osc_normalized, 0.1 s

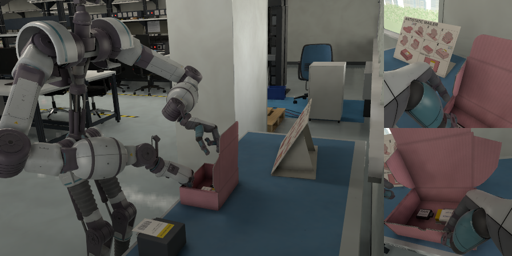R 523 -46 63, -11 63 -77, 99 1 -13, 0, tips 23 49 153, 26 65 154, 9 56 79. L 568 122 153, 44 -41 -80, -68 -73 0, 16, tips 21 -33 153, 23 -84 155, 9 -54 93. Base. Camera 1155 -1194 714, -44 85 -30, 90 44 -6

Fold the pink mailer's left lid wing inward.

[0.000, 0.000, 0.000, 0.000, 0.000, 0.000, 1.00, 0.000, 0.000, 0.000, 0.000, 0.000, 0.000, 0.000, 0.000, 0.000, 0.000, 0.000, 0.000, 0.000, 0.000, 0.000, 0.73, 0.000, 0.000, 0.000, 0.000, 0.000, 0.000, 0.000, 0.000, 0.000, 0.000, 0.000, 0.000]
